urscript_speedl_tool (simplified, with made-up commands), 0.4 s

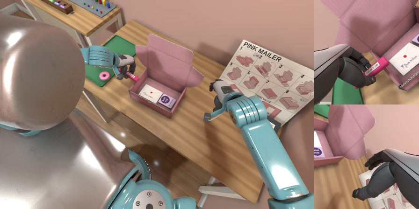R 232 534 296, 9 98 15, 0 -16 99, 71, tips 15 4 124, 21 89 125, 4 90 125. L -121 627 484, 0 100 0, -56 0 -83, 20, tips 15 -28 124, 21 -62 125, 4 -63 125. Base. Camera 1553, 2 89 45, 100 -2 0

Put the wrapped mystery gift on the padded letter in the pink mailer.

right: speedl(in_tool([0.000, 0.000, 0.000, 0.00, 0.00, 0.00]), a=5)
right: rq_move(67)
right: set_thumb([0.000, 0.000, 0.000])
right: set_index([0.000, 0.000, 0.000])
right: set_middle([0.000, 0.000, 0.000])
left: speedl(in_tool([0.214, -0.049, 0.017, 0.01, 0.00, -0.13]), a=5)
left: rq_move(242)
left: set_thumb([0.000, 0.000, 0.000])
left: set_index([0.000, 0.000, 0.000])
left: set_middle([0.000, 0.000, 0.000])
set_base([0.000, 0.000, 0.000])
